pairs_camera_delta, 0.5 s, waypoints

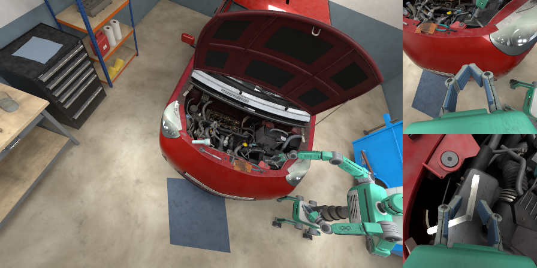R 765 283 1857, -72 35 60, -7 -89 44, 33. L 885 624 1496, -34 -46 82, 94 -17 29, 0. Base. Camera 1633, 19 -45 -87

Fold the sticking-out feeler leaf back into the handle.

R: position x=-2 y=+1 z=+13 | L: position x=+0 y=+0 z=+0 | base forward=+0 left=+0 turn_left=+0.0
